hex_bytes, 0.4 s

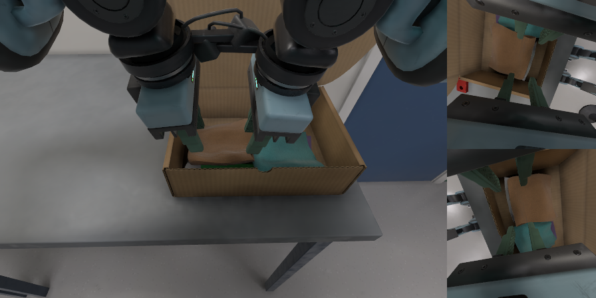R 46 244 230, -14 97 18, -2 -18 98, 28. L -41 234 227, 14 97 17, 1 17 -99, 31. Base. Head 0 50. Camera 348, 0 77 64, 100 0 0

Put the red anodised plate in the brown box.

7A07CA6AC8A97F483BBDD6CD7AF70971B84880AA40800800800800800
